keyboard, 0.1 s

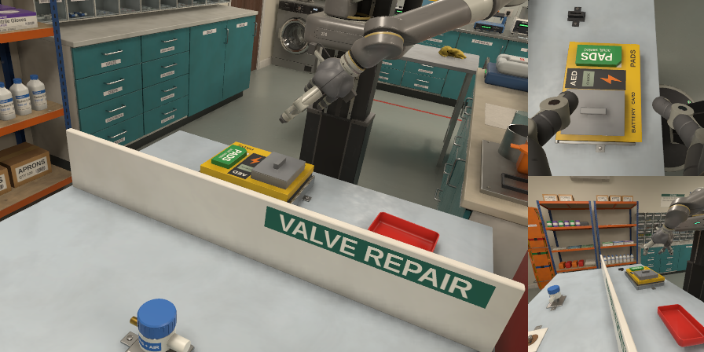R 125 366 1049, -57 77 28, 44 1 90, 89, tips 0 -57 176, 30 121 160, 0 55 178, -30 121 160. Base. Camera 1415, 5 48 88, 99 -11 0

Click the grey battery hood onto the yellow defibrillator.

> r1 w1 index 0 1 0 ring 0 1 -1
